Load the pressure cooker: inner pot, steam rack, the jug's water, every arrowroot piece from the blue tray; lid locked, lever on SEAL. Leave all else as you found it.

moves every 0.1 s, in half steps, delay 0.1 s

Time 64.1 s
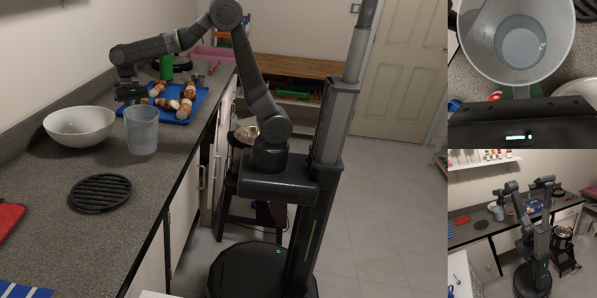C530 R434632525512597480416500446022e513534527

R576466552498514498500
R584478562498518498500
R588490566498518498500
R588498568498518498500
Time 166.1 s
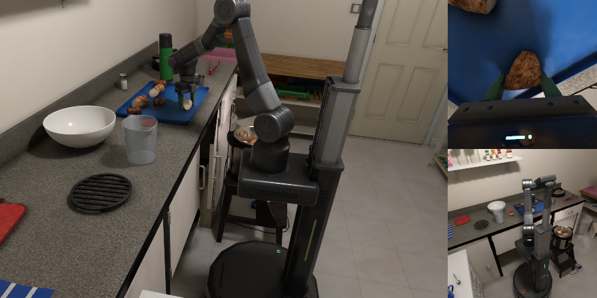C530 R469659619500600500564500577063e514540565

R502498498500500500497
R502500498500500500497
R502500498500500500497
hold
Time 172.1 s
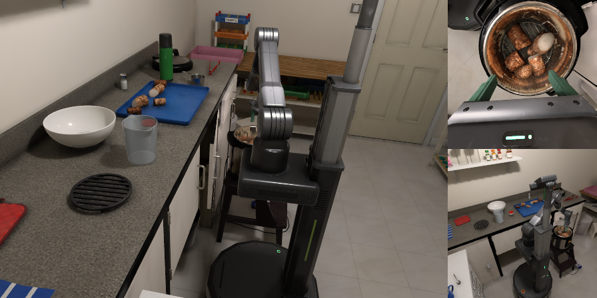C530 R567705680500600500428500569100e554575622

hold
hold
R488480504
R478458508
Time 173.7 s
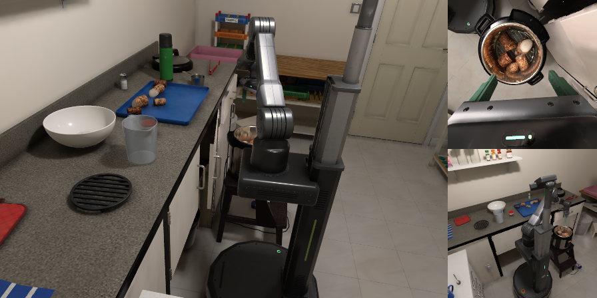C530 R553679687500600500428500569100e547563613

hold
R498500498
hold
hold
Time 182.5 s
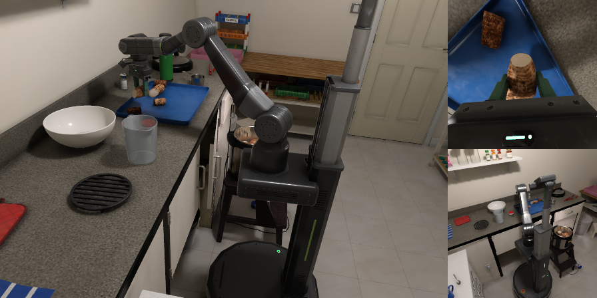C530 R418643623500600500424500565051e490557568

R618470519500518500500
R632482523500522500500
R634490523500524500500
R634496523500524498500
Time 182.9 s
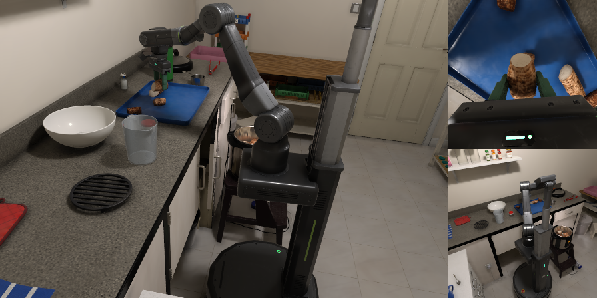C530 R445638628499600500435500576051e508544567

R634498523500526498500
R634498525500528500500
R634500525500528500500
R632508527500530498500
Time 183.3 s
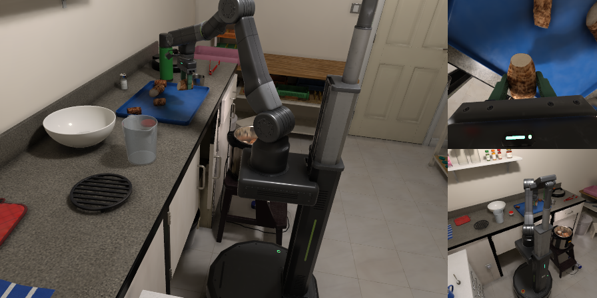C530 R474638634499600500452500588051e523536567

R630518529500532498500
R624534533500532498500
R618552533500532498500
R610568535502532498500
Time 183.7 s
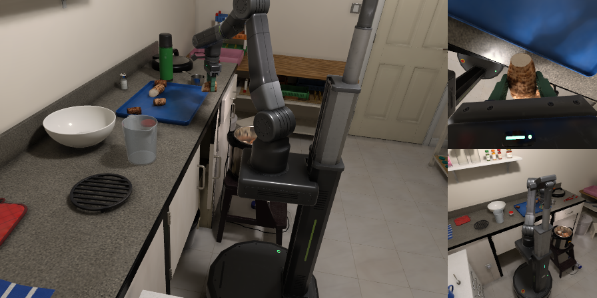C530 R502644642500600499474501597051e533535571

R606576537502534500500
R602580538500532500500
R600582538500532498500
R598584538500532498500
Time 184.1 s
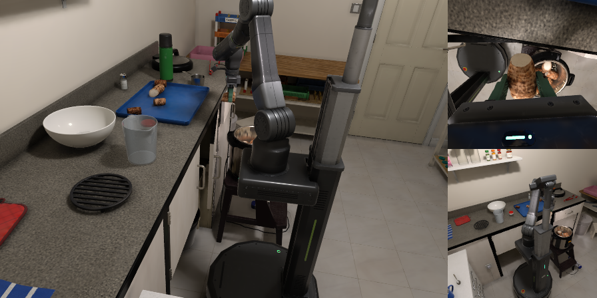C530 R526661650499600499499501600051e538541585

R596584538502530500500
R596586538502528500500
R594588536500526498500
R592592536500526498500
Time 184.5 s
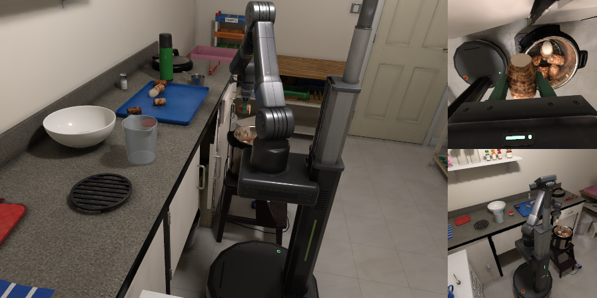C530 R547681659499600500522501597051e545552602

R590594538502524498500
R584598534502520500500
R576604530500518500500
R558602524500516498500
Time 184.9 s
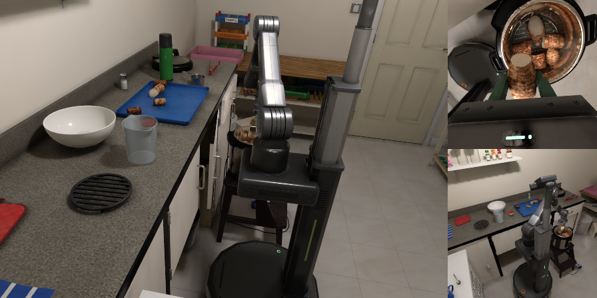C530 R567702667499600500539501592051e555569618

R534594514502510498500
R514588506502504500500
R504588502
R500576500
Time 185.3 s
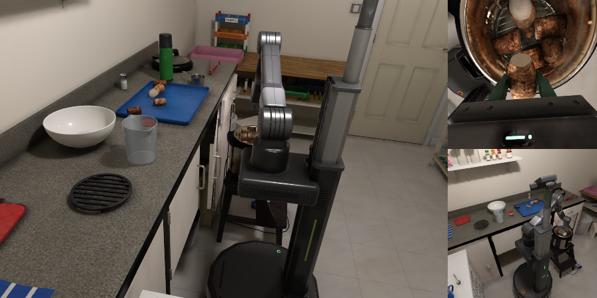C530 R574723670499600500545500589051e558586628

R498556498
R498540498
R498532500
R498524498500500500512
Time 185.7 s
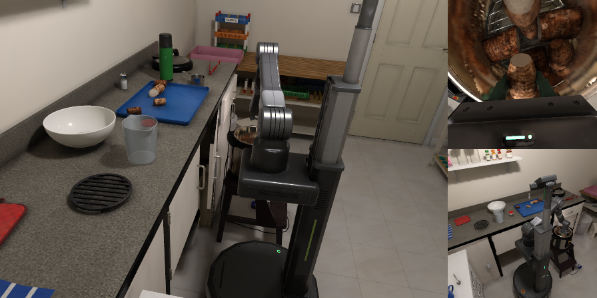C530 R574736670500600500545500589051e558595632

hold
hold
R500496500
R500488500
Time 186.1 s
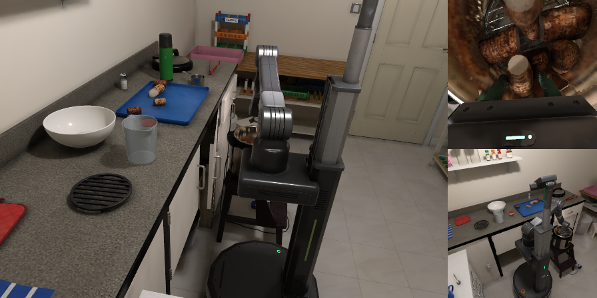C530 R573738669500600500545500589063e558596632

R500470500
R498448500500502500500
R494430500500504500500
R482418506500512500537
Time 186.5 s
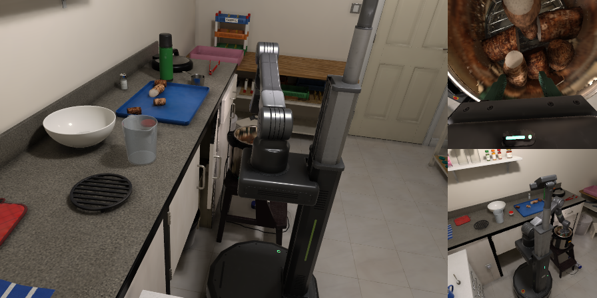C530 R573730670500600500546500589063e558587629

R464414516500522500500
R454420520500528500500
R454432520500528500500
R462446518500524500500
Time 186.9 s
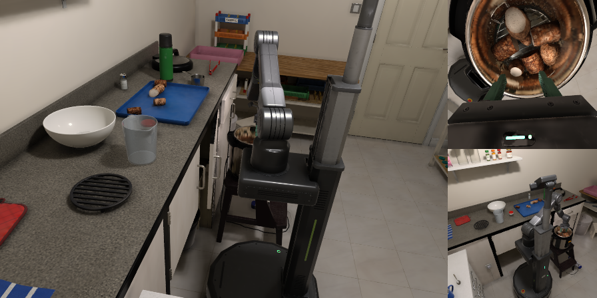C530 R565712674500600500560500580082e552575623

R472462514500518500500
R482478508500512500500
R492492500
hold
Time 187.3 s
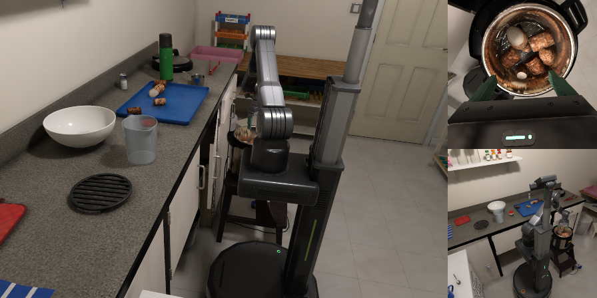C530 R560705676500600500570500572100e550573621

hold
hold
hold
hold
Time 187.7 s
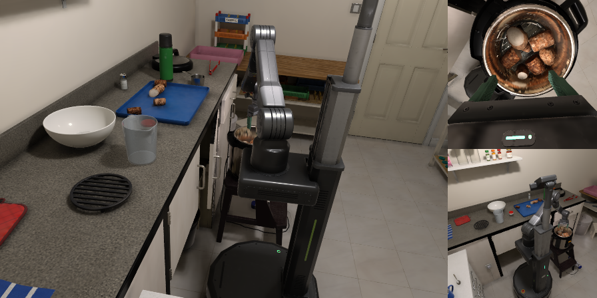C530 R560705676500600500569500572100e550573621

R498500498
hold
hold
hold
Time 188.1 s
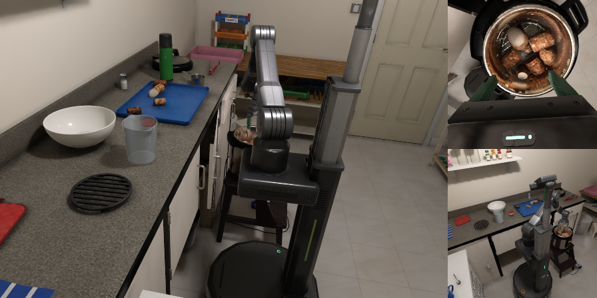C530 R560705676500600500569500572100e550573621

R488480492
R472458482
R458436472
R450422466
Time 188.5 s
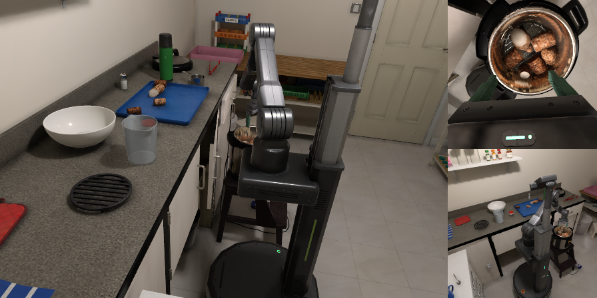C530 R556699674500600500569500572100e547566615

R446418466
R450424468
R462442474
R474462482
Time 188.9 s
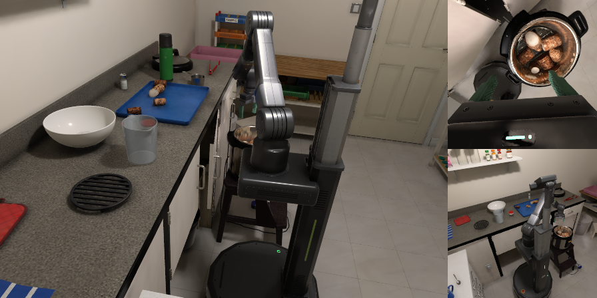C530 R545682667500600501569500572100e542554603

R488482492
hold
R500498498
R500498498
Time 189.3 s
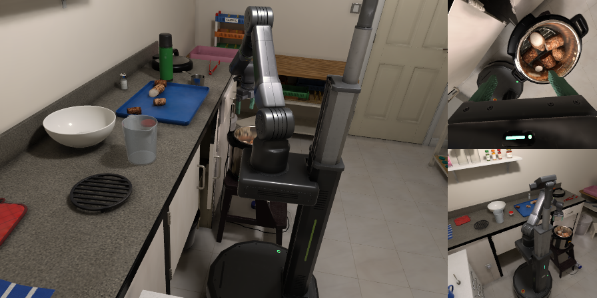C530 R542679665500600500569500572100e541552602

R498496498500500500497
R488480498500502500500
R472460496500506500500
R454438494500512500500
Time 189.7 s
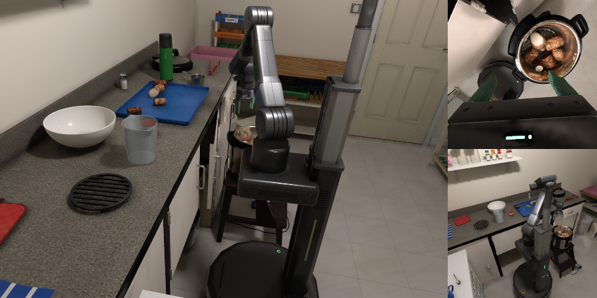C530 R540676665500600500570500571100e540550599

R438420494500516500500
R428408492498522500497
R420406492498528502500
R410412494500532502497
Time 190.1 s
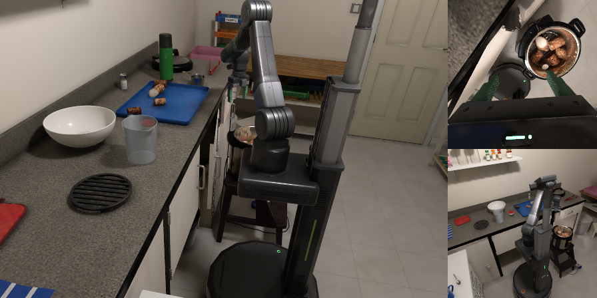C530 R526658664500600500580500560094e536544589

R402422496500536502500
R392438499500538502497
R384456501500540502500
R378474503500540502497
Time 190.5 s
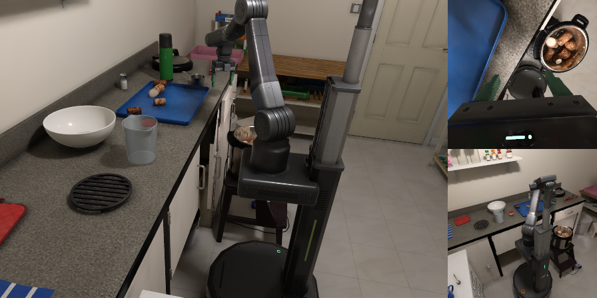C530 R503642664499600500594501535088e528543584

R374486503500540502500
R374496503500538502497
R374500503502536502500
R374500505502534502497
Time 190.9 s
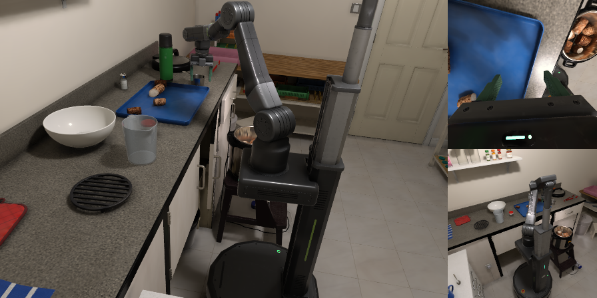C530 R475640665498600501600502506082e514551587

R376500503500532502500
R376500503500528502497
R378500505500524502500
R390504503502520502500
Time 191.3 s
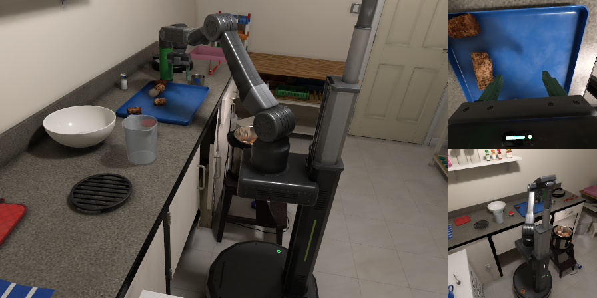C530 R447640666498600501598502483076e498566590

R406508502502514504500
R430508502502508504500
R456508500500506502500
R480502498
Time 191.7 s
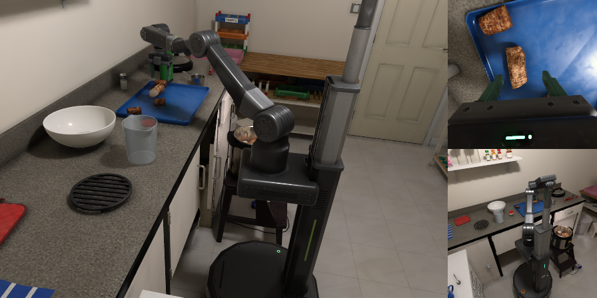C530 R428642666497600502596503473076e487581593

hold
hold
hold
hold
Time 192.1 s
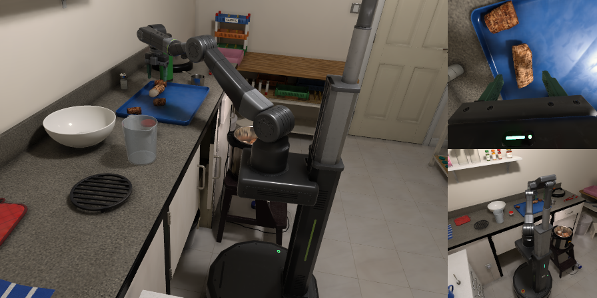C530 R426642666497600502596504472076e487582593

hold
hold
R504496498
hold
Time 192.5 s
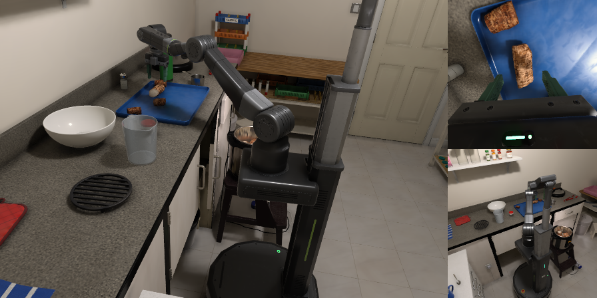C530 R426643666497600502596504472076e487582593

hold
hold
R502522496
R502548496
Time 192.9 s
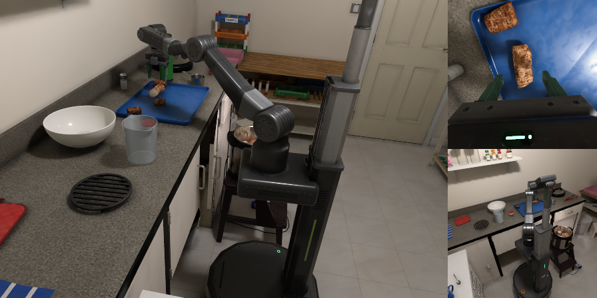C530 R426643666497600502596504472076e487582593

R502560498
R500560500
R500550500
R502534498
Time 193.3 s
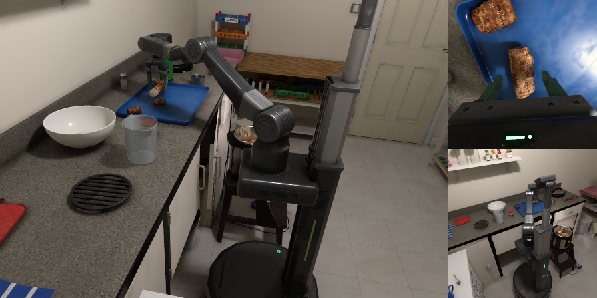C530 R426656667497600502596503472076e486585594

R502516496
hold
hold
R502496498502500500497
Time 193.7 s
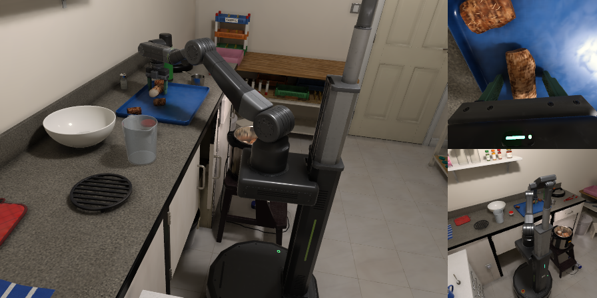C530 R426660666497600502596504472076e485585594

hold
R502498498
hold
hold
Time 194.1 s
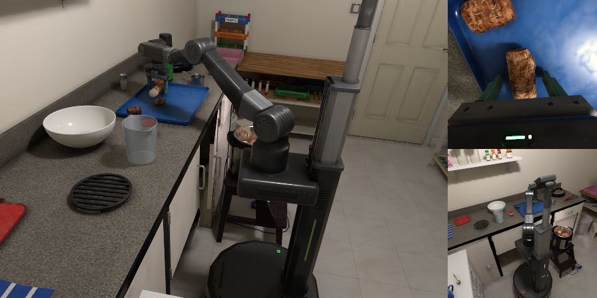C530 R426660667497600503596504472073e485585594

R502496498500500500497
hold
R502498496500500500497
hold
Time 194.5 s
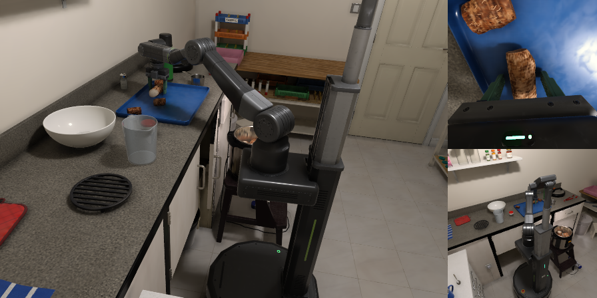C530 R426660667497600503596504472067e485585594

R502498498500500500497
hold
R502498498500500500497
hold
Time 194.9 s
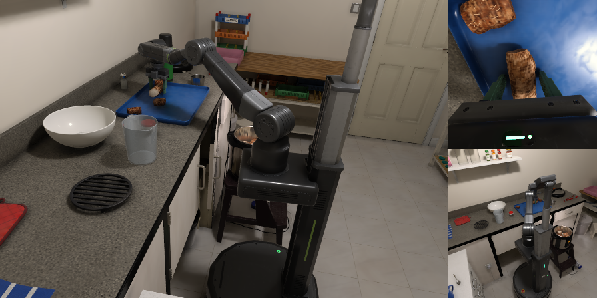C530 R426660667497600502596503472061e485585594

R502498496500500500497
hold
R502496498500500502497
hold
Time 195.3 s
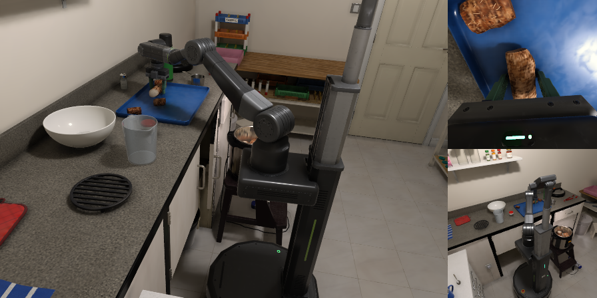C530 R426660666497600502596503472055e485585594

R502498498500500500497
hold
R502498498500500500497
hold
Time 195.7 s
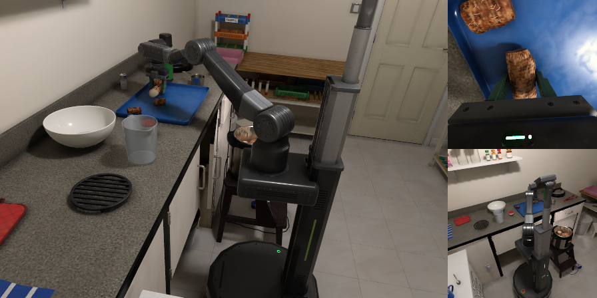C530 R426660667497600502596504472049e485585594

R502496498502500500497
hold
R502498496500500500497
hold
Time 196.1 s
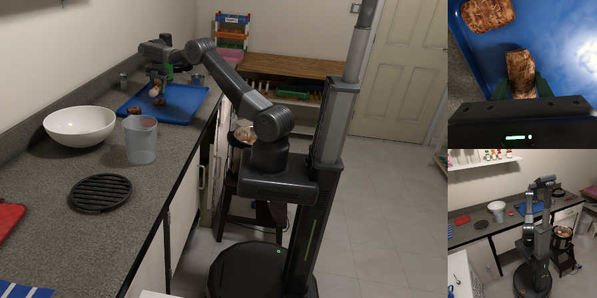C530 R426660667497600503596504472046e485585594

R502498498500500500497
R502498498500500500497
R502498498500500500497
R502498498500500500497
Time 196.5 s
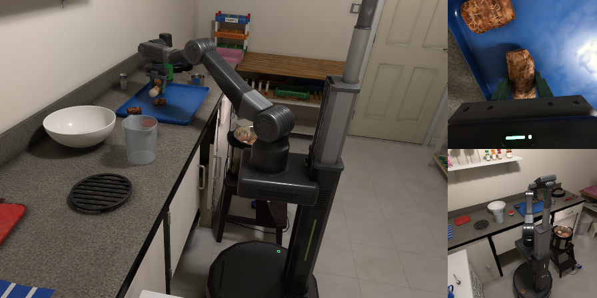C530 R426660667497600502596503472044e485585594

hold
R502498498500500500497
R502494498
R502474498
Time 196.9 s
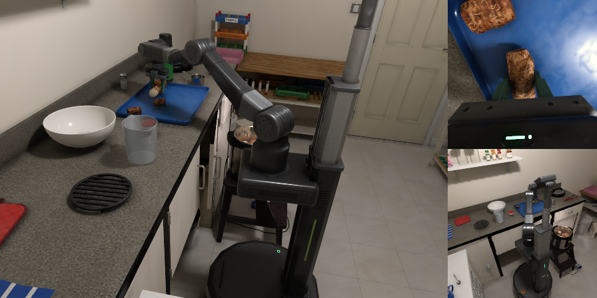C530 R426660667497600502596503472044e485585594

R504450496
R512440496502498502500
R524440496500496500500
R552446496500494500500
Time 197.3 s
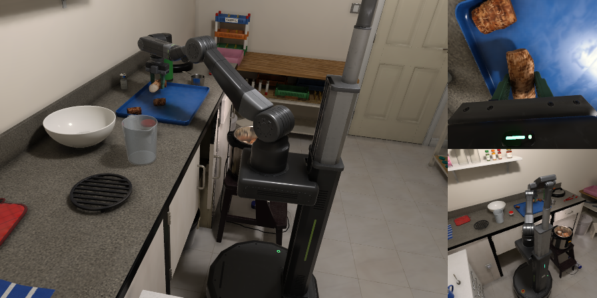C530 R427650666497600503596504473043e488580593

R582456496500490500500
R612466493500488500500
R626478493500484500500
R630486493500482500500
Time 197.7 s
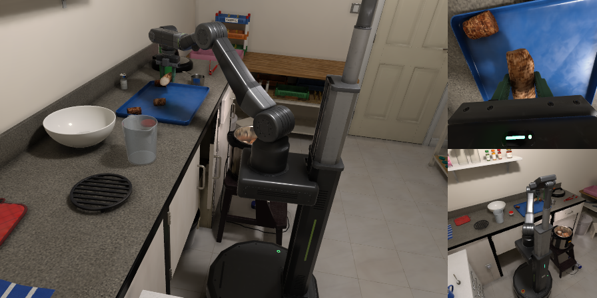C530 R447642666497600502598504481044e503561589

R630492493500482498500
R632496493500482498500
R632498493500480498500
R632504495500480498500
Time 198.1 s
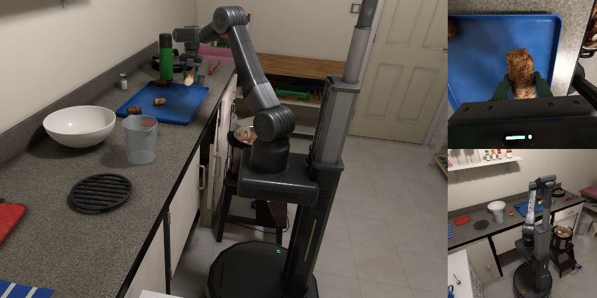C530 R476641665497600502600504496044e519548586

R630512497500478498500
R624528497500478498500
R620546499500478498500
R614562501500476498500
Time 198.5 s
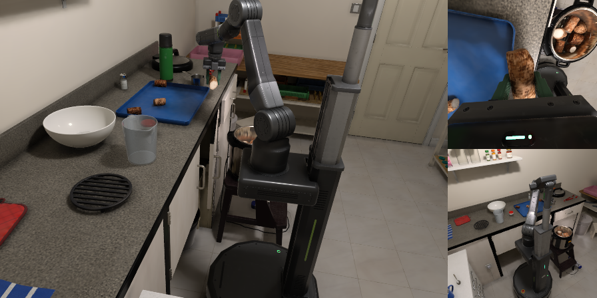C530 R504646665497600501599503513044e531544587

R606572503500476498500
R594584504500476498500
R584594506500476498500
R574602508500478496500
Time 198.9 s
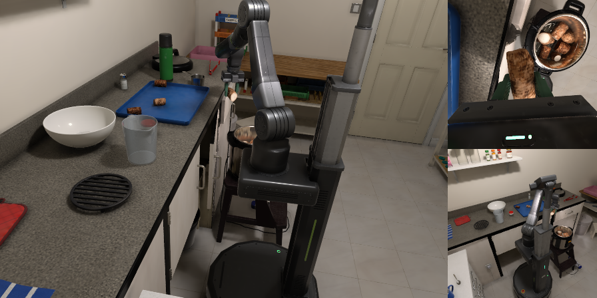C530 R527664666498600500595502531044e537549596

R568608510500480498500
R560612510500482498500
R556614508500482498500
R550616508500484498500
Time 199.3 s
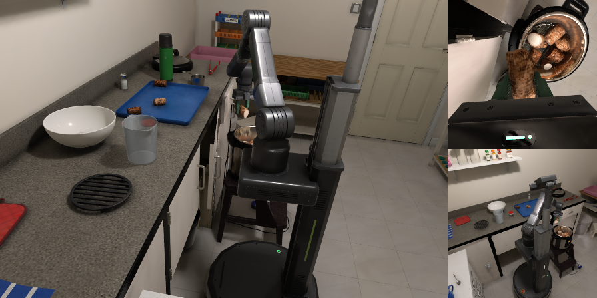C530 R541689669499600500589501545044e540562611

R544616508500486500500
R532610506502490500500
R520602504502492498500
R508590500
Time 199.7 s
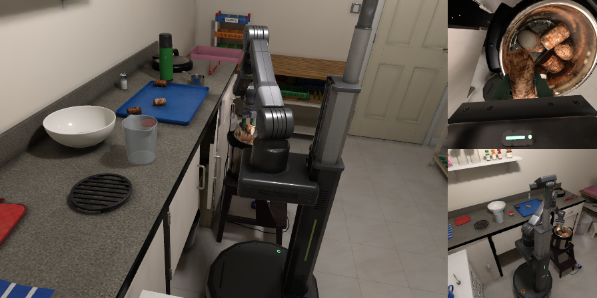C530 R550715671500600500584501554044e542580624

R502578500
R500560498
R500542498
R500532498
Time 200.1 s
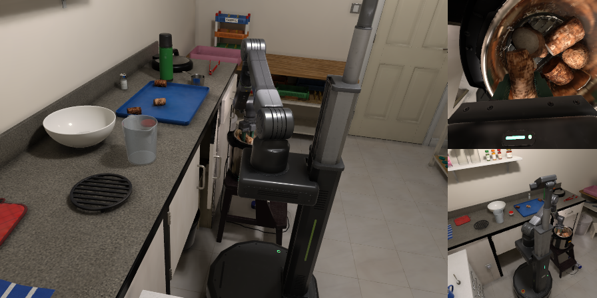C530 R551731671500600500584500555044e542591629

R500528498500500500512
R498516500
hold
R500496498
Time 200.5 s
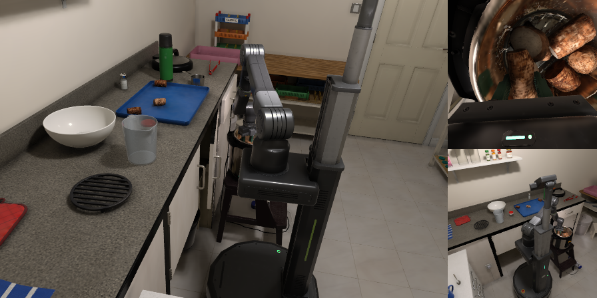C530 R550737671500600500584500555047e541595631

hold
hold
R500496498
R500476498
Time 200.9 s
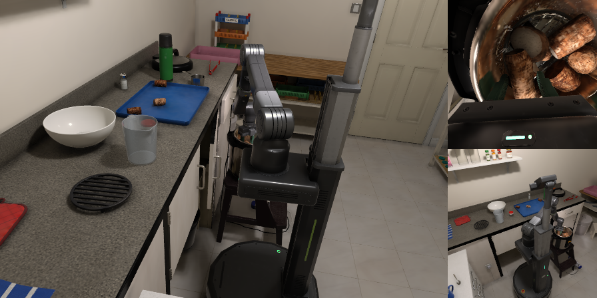C530 R551736671500600500584500555056e541595630

R500452500500500500540
R500424506500504500540
R502406514500508500540
R504402524500512500540
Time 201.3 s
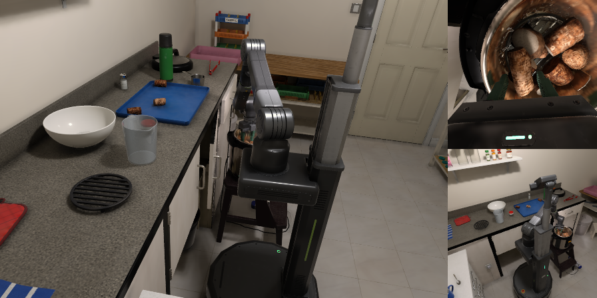C530 R551724672500600500585500553056e542583626

R506412532500514500540
R504432528500512500521
R502456518500508500500
R500478508
